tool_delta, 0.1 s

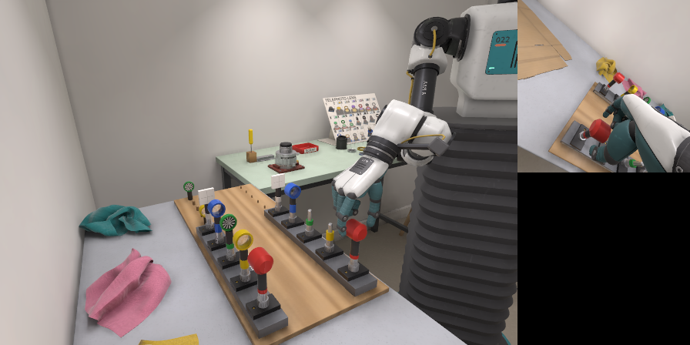R 186 309 530, 0 100 0, -89 0 -45, 39, tips 15 10 124, 15 83 126, 6 44 74, -10 40 66, -21 40 59. Base. Camera 459, -1 34 94, 100 4 0

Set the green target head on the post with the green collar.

R496501472500500498499t500500500i500501500m500500500r500500500l500499501 B500500500
